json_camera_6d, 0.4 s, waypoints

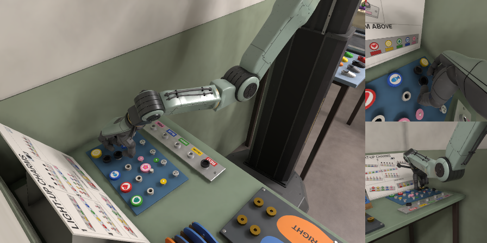R -214 106 929, -1 76 65, -90 -29 32, 19, tips 22 30 129, 23 83 131, 8 52 89, -13 48 79. Camera 1535, 1 -76 -65
{"arm": {"position": [-0.214, 0.106, 0.929], "rotation": [-0.431, 0.586, -0.686, -0.902, -0.290, 0.319], "gripper": 0.019, "thumb": [0.022, 0.030, 0.129], "index": [0.023, 0.083, 0.131], "middle": [0.008, 0.052, 0.089], "ring": [-0.013, 0.048, 0.079]}}

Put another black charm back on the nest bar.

{"arm": {"position": [-0.218, 0.119, 0.940], "rotation": [-0.430, 0.586, -0.687, -0.903, -0.290, 0.318], "gripper": 0.013, "thumb": [0.022, 0.034, 0.129], "index": [0.024, 0.078, 0.131], "middle": [0.008, 0.052, 0.089], "ring": [-0.013, 0.048, 0.079]}}
